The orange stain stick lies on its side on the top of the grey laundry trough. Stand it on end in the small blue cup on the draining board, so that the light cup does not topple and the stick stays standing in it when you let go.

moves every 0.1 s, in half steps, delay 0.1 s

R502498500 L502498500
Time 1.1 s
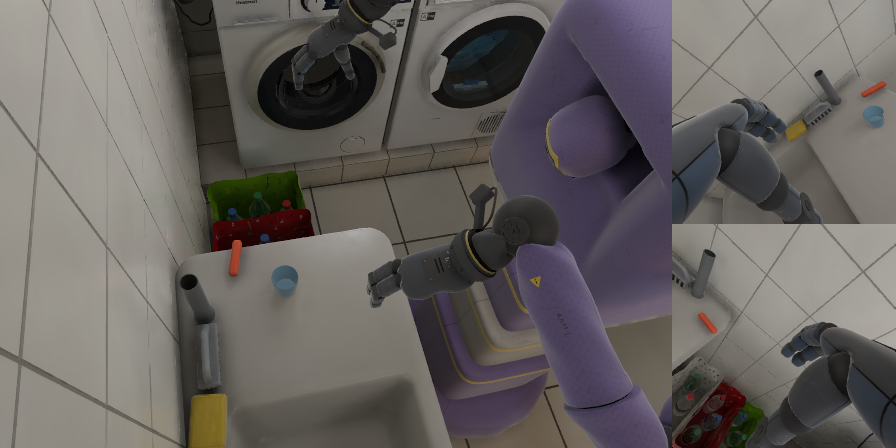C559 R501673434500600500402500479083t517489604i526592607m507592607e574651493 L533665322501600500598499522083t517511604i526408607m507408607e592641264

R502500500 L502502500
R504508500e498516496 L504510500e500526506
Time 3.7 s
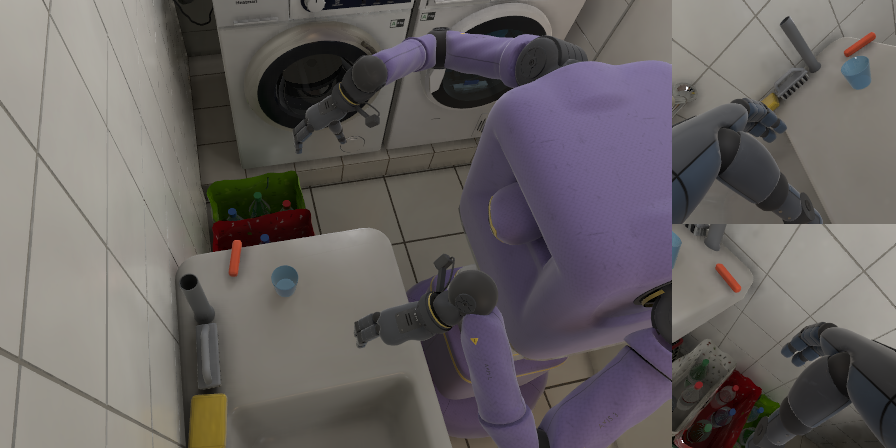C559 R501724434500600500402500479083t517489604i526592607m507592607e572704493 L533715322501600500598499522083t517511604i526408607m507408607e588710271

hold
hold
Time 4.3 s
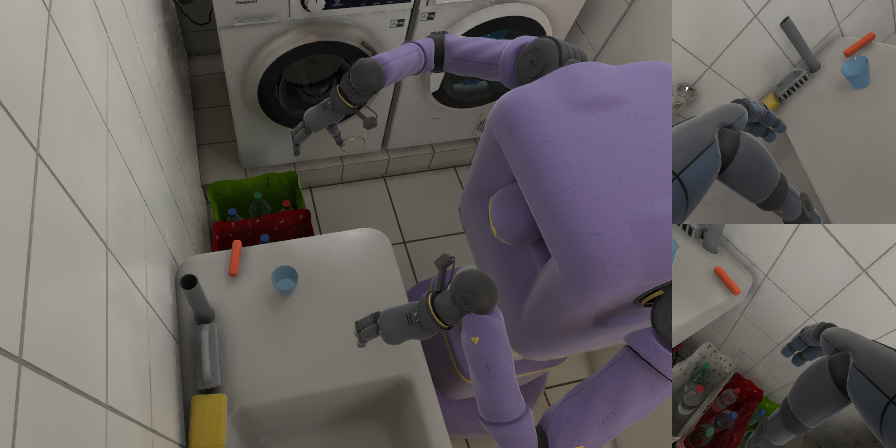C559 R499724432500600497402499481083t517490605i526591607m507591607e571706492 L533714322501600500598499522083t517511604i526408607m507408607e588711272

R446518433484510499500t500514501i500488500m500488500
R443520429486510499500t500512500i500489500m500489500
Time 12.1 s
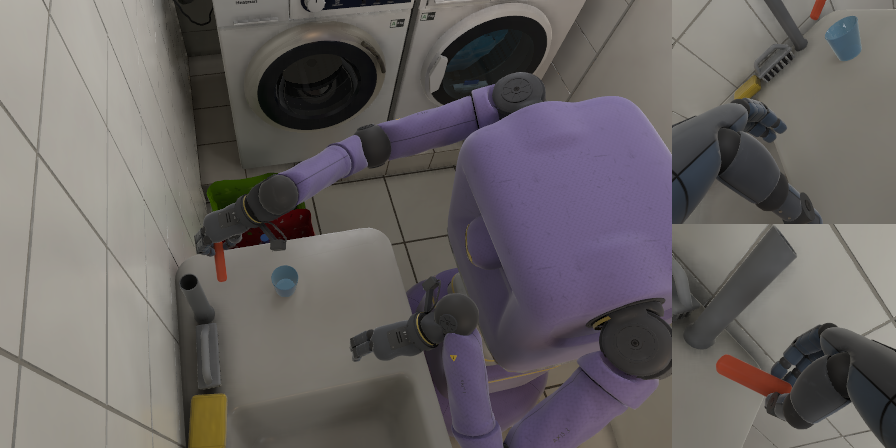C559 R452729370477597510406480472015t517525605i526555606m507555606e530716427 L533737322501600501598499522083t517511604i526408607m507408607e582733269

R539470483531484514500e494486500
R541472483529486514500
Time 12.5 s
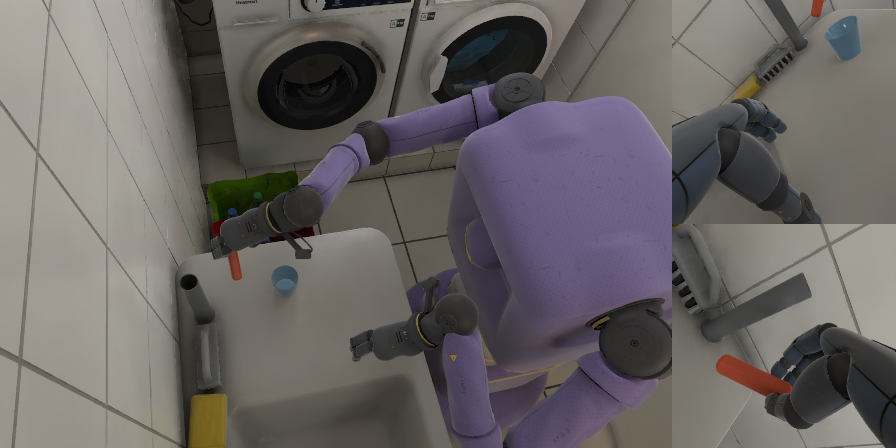C559 R460723367464589528412478457015t517525605i526555606m507555606e529714428 L533737321501600501598499522083t517511604i526408607m507408607e582733269

R545480483531484516500
R547482483529484516500
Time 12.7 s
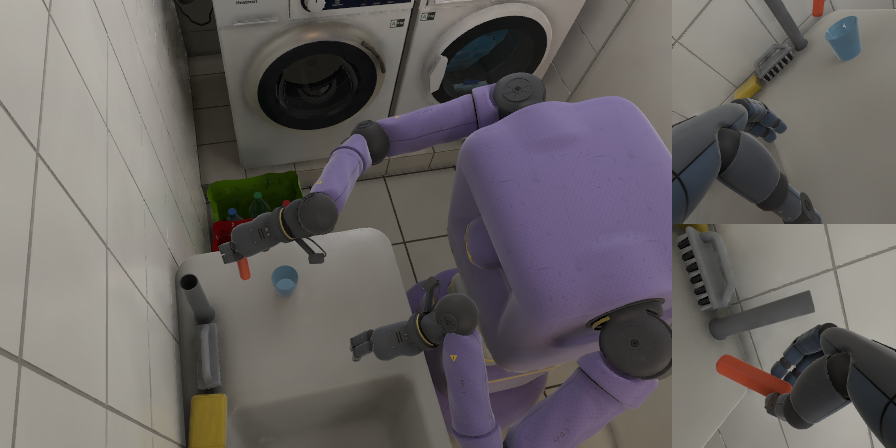C559 R464720365457583536417479449015t517525605i526555606m507555606e529714428 L533737322501600501598499522083t517511604i526408607m507408607e582733269

R547484483529484514500
R547486483531484514500
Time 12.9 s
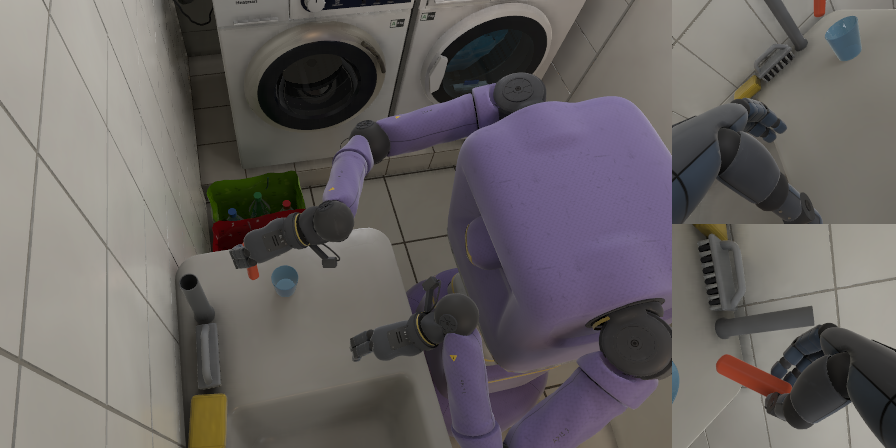C559 R469719363450576542421480442015t517525605i526555606m507555606e529713428 L533737322501600501598499522083t517511604i526408607m507408607e582733269

R547488481531484514500
R547492483529484514500
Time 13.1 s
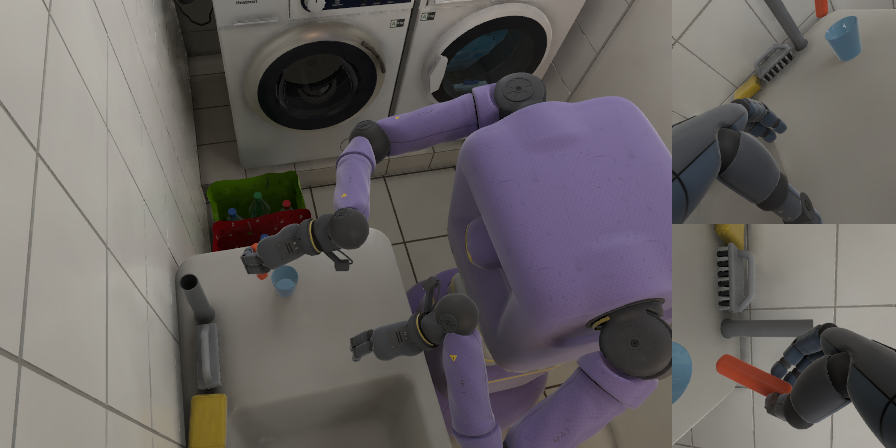C559 R474717361443567548426484435015t517525605i526555606m507555606e529713427 L533737322501600501598499522083t517511604i526408607m507408607e582733269

R547494483529486514500
R545498485531486516500
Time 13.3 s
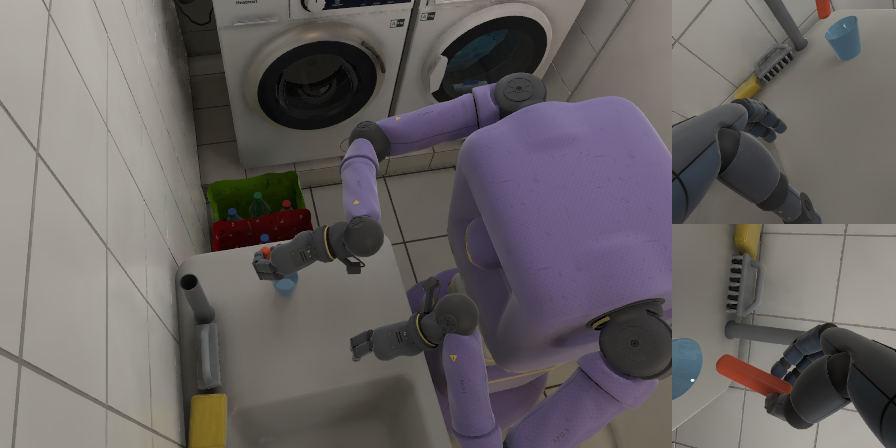C559 R479717359437559551431487429015t517525605i526555606m507555606e529712426 L533737321501600501598499522083t517511604i526408607m507408607e582733269

R543502485531484516500e498490494
R533504490527486512500e498490498
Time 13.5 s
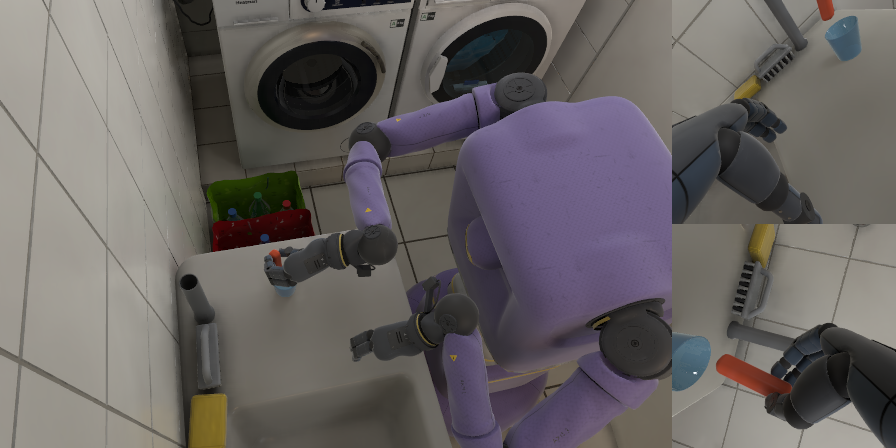C559 R483716358431548554435492424015t517525605i526555606m507555606e528711425 L533737321501600501598499522083t517511604i526408607m507408607e582733269

R522502495521490511500e500494498
R514502497510494505500e500498500
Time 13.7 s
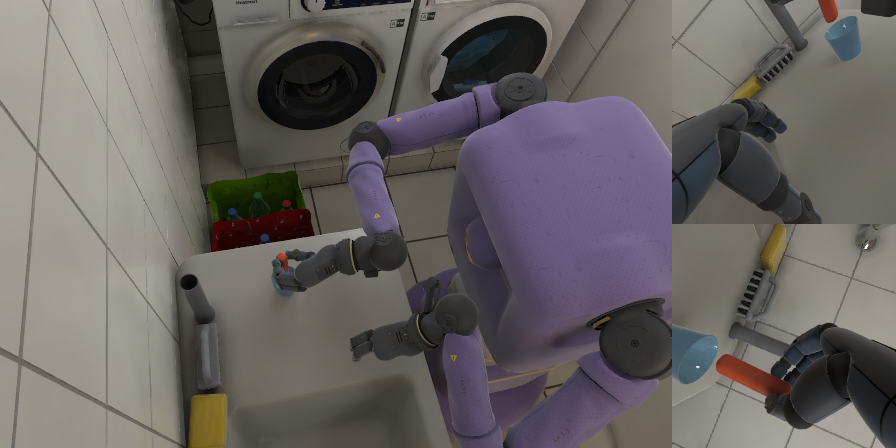C559 R486717357426539555439497420015t517525605i526555606m507555606e528710425 L533737321501600501598499522083t517511604i526408607m507408607e582733269

hold
R502498502500500500500
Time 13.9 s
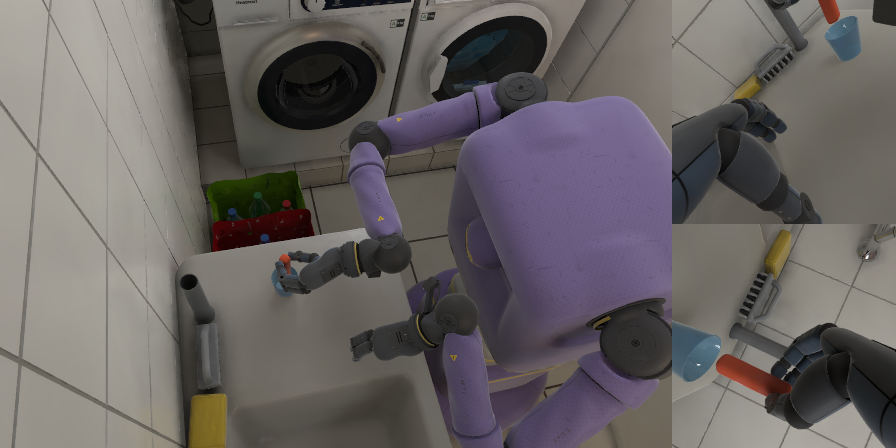C559 R487717356425537554441498419015t517525605i526555606m507555606e528710424 L533737321501600501598499522083t517511604i526408607m507408607e582733269

hold
R500500502
R500516504
R498536506
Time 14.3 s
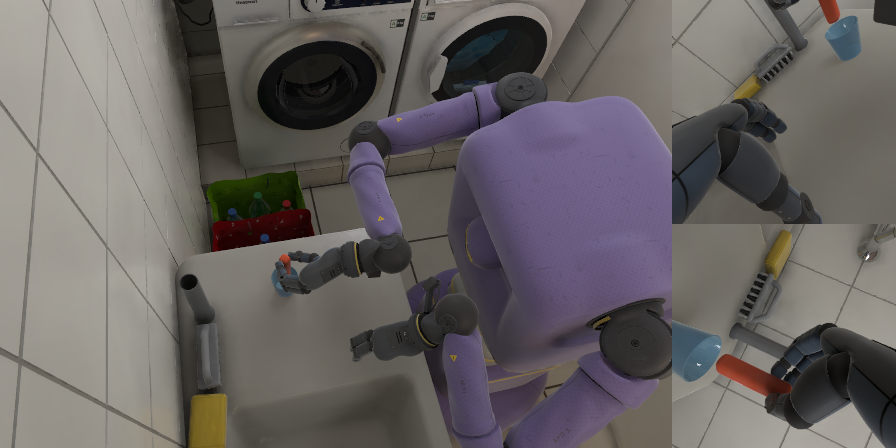C559 R487717356425537554441498419015t517525605i526555606m507555606e528710425 L533737321501600501598499522083t517511604i526408607m507408607e582733269

R498548506502498498500
R500552504
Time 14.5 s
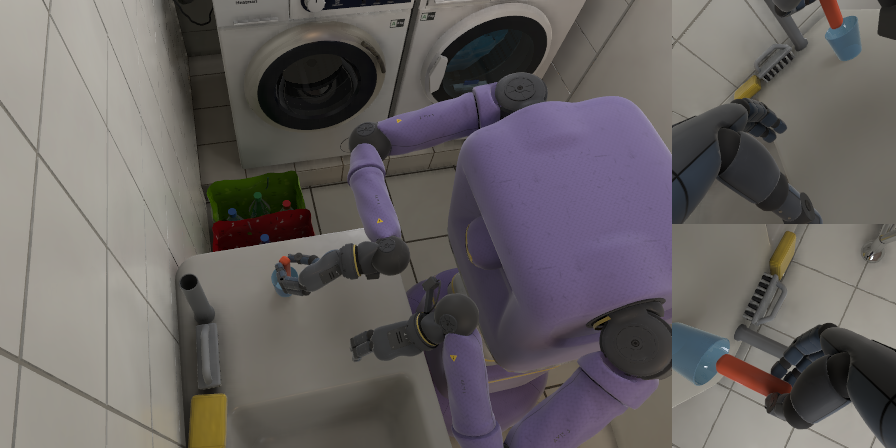C559 R487721357425537555441498419015t517525605i526555606m507555606e529712425 L533737321501600501598499522083t517511604i526408607m507408607e582733269

R502548504
R502538502
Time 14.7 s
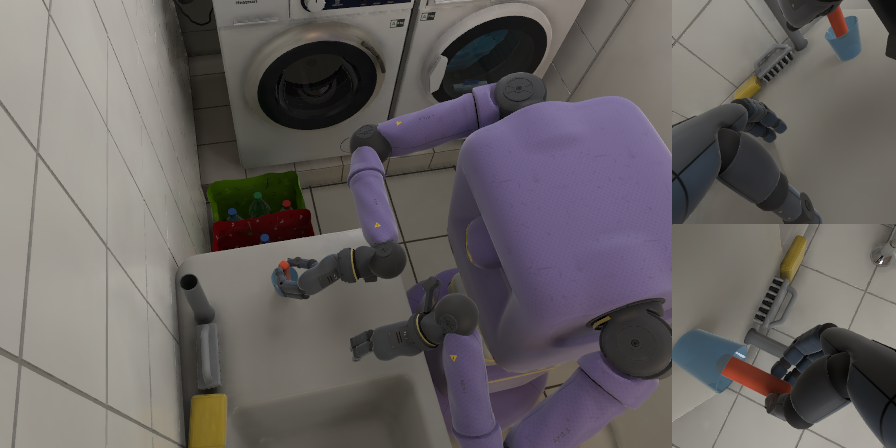C559 R486727357425537554441500419015t517525605i526555606m507555606e530715426 L533737321501600501598499522083t517511604i526408607m507408607e582733269

R502524502
R502512502
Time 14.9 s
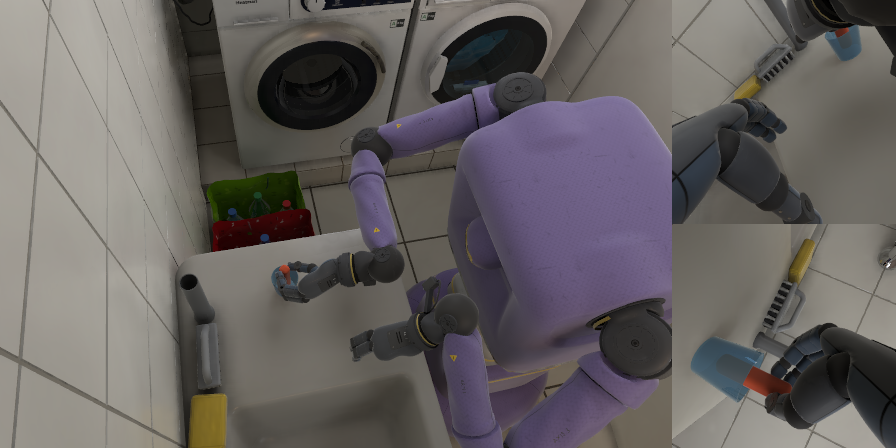C559 R486732357424537554441500419015t517525605i526555606m507555606e530717427 L533737321501600501598499522083t517511604i526408607m507408607e582733269

R502504502
hold
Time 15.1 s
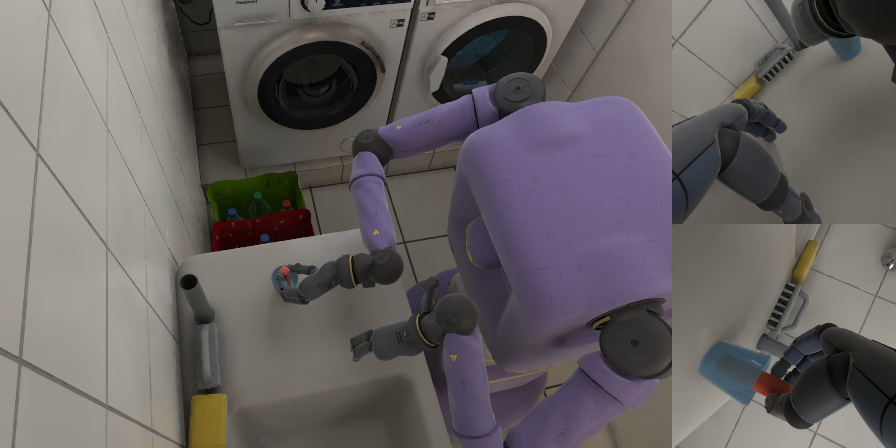C559 R486734357424537554442499419015t517525605i526555606m507555606e531718427 L533737321501600501598499522083t517511604i526408607m507408607e582733269

hold
Rt501506499i500496499m500498500
Rt501500500i500501500m500501500
Rt500498500i500502500m500502500
Rt500496500i500504500m500504500
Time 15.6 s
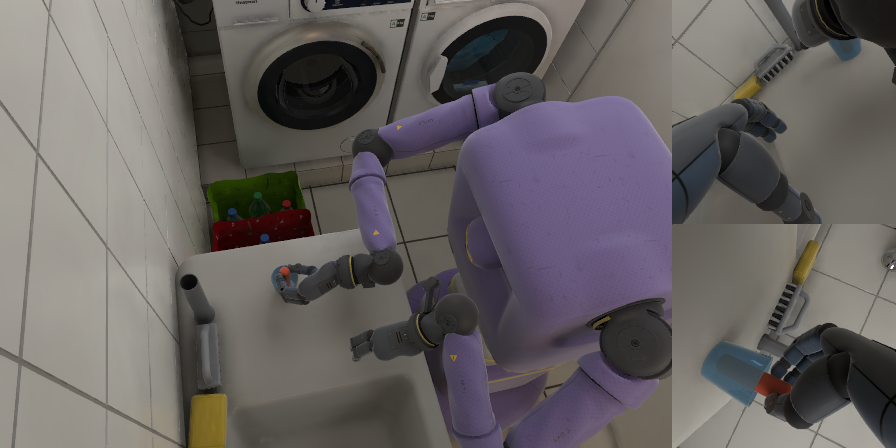C559 R486734357424537554442499419017t517524605i526556607m507556607e531718427 L533737321501600501598499522083t517511604i526408607m507408607e582733269

Rt500493500i500508500m500508500
Rt500493500i500507500m500507500
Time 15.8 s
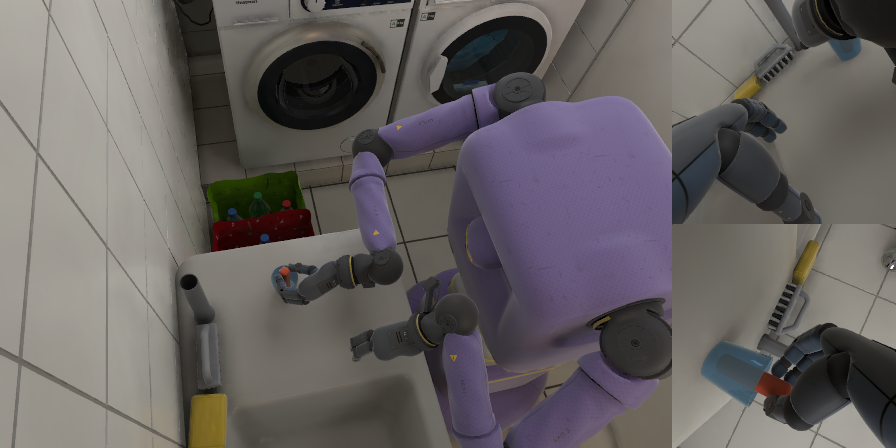C559 R486734357424537554442499419021t517521605i526559607m507559607e531718427 L533737321501600501598499522083t517511604i526408607m507408607e582733269

Rt500496500
hold
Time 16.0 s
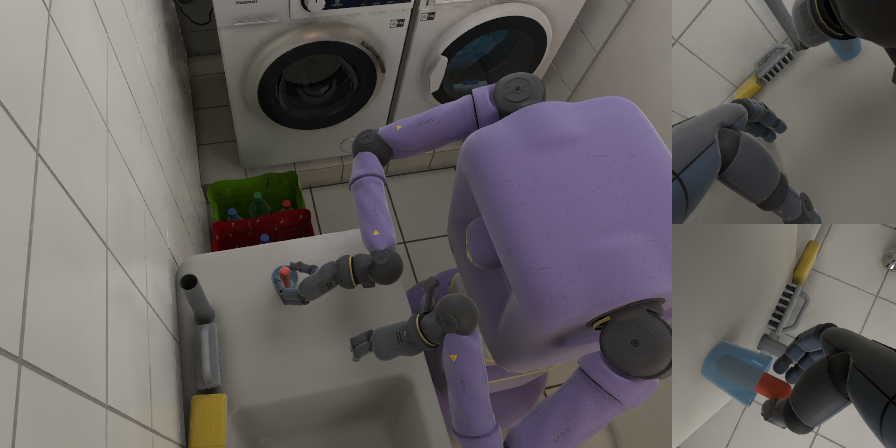C559 R486734357424537554442499419031t517517605i526564607m507564607e531718427 L533737321501600501598499522083t517511604i526408607m507408607e582733269

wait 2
R506486498t500489500i500510500m500510500
R515464491
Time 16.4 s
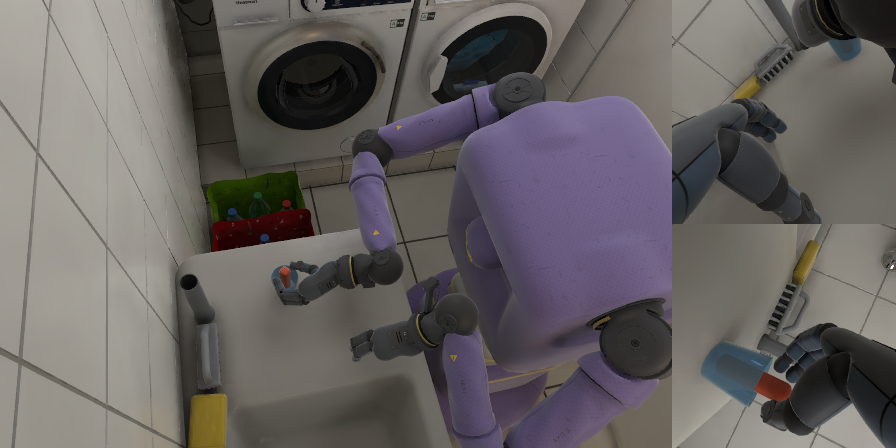C559 R486734357424537554442499419033t517516605i526565607m507565607e531718427 L533737321501600501598499522083t517511604i526408607m507408607e582733269

R529440482e492472476
R542424471t500496500e494464462
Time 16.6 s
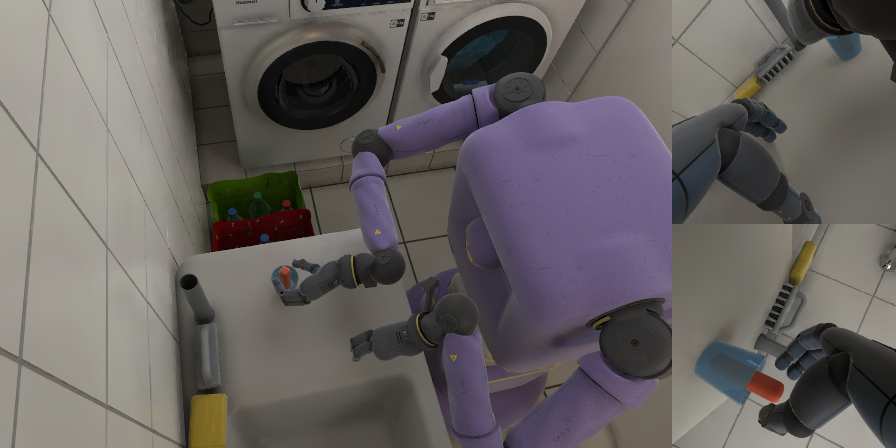C559 R488731356424537554442499419046t517510605i526571607m507571607e531717426 L533737322501600501598499522083t517511604i526408607m507408607e582733269

R548422467e497464454
R544430469
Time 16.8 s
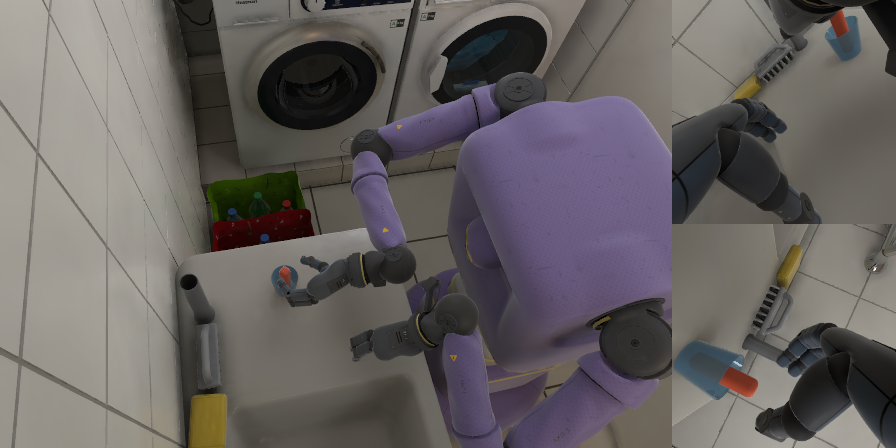C559 R492723353424537554442499419052t517506605i526574607m507574607e530713422 L533737322501600501598499522083t517511604i526408607m507408607e582733269

R533450480
R516476493
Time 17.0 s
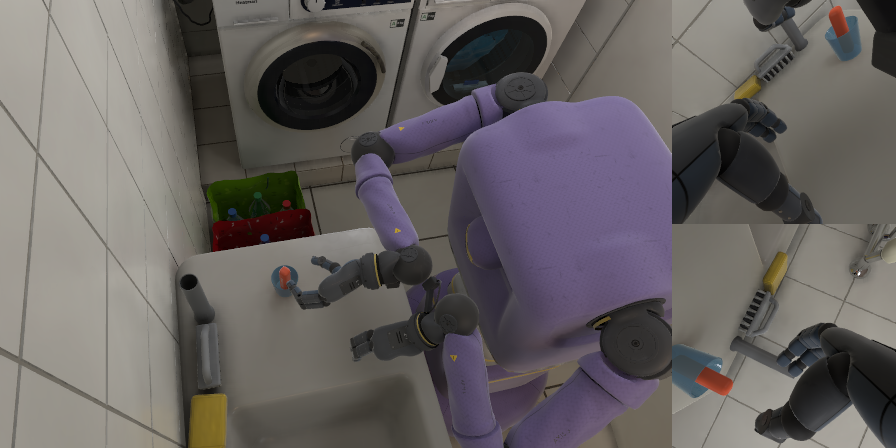C559 R497715350424537554442499419053t517506605i526574607m507574607e530710417 L533737321501600501598499522083t517511604i526408607m507408607e582733269

hold
hold
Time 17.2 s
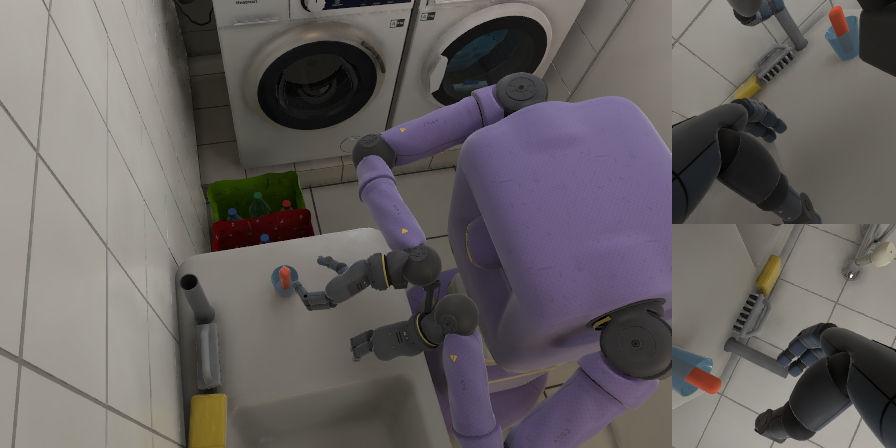C559 R499713348425537554442500419053t517506605i526574607m507574607e530708415 L533737321501600501598499522083t517511604i526408607m507408607e582733269

hold
hold
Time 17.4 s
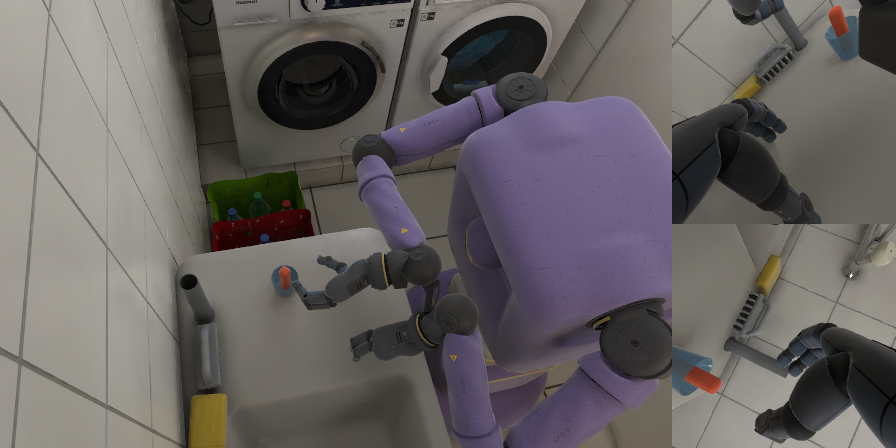C559 R499713349425537554442500419053t517506605i526574607m507574607e530708415 L533737321501600501598499522083t517511604i526408607m507408607e582733269

hold
hold
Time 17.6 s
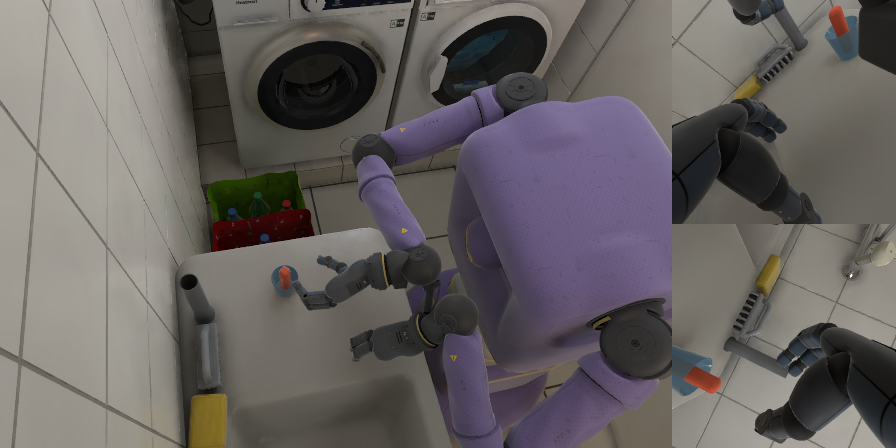C559 R499713348425537554442499419053t517506605i526574607m507574607e530708415 L533737321501600501598499522083t517511604i526408607m507408607e582733269

hold
hold
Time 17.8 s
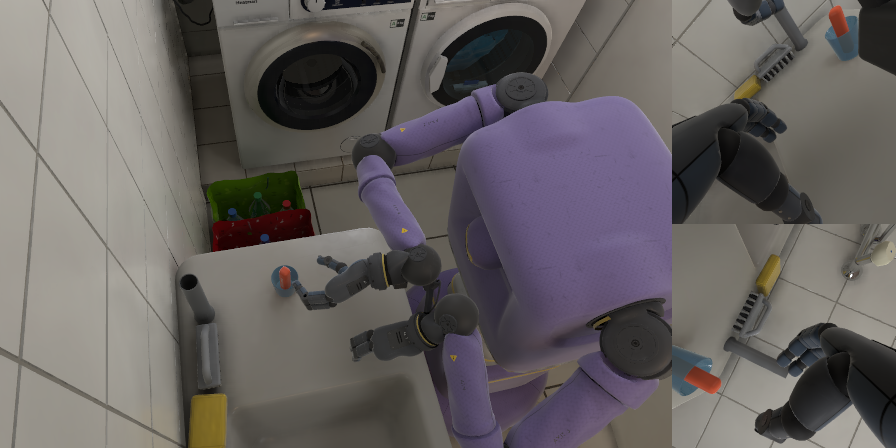C559 R498713348424537554442499419053t517506605i526574607m507574607e530708415 L533737321501600501598499522083t517511604i526408607m507408607e582733269

hold
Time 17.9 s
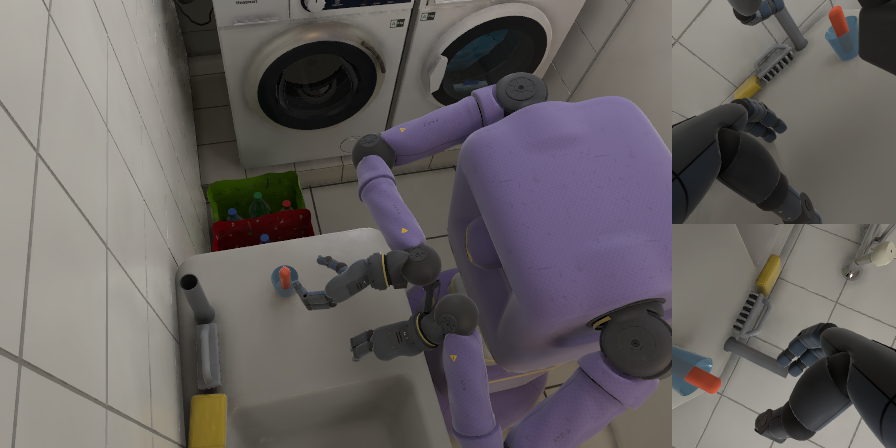C559 R498713348424537554442499419053t517506605i526574607m507574607e530708415 L533737321501600501598499522083t517511604i526408607m507408607e582733269

hold
hold
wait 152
done
